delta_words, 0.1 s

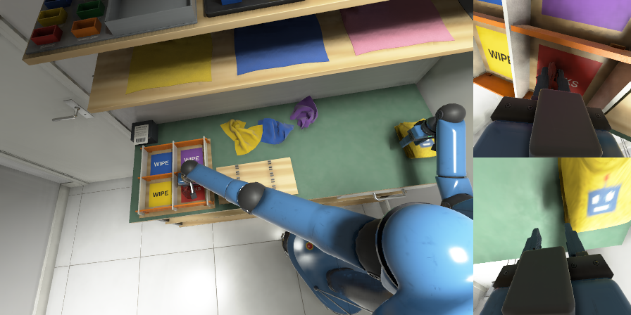R 667 941 426, 0 100 0, 99 0 11, 49. L -351 1007 280, -34 94 -3, 93 34 10, 18. Base. Camera 1044, -10 92 38, 99 11 0

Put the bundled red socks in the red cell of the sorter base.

R right 0 L down 9 near 1 tipaway 0 close 5 B500500500
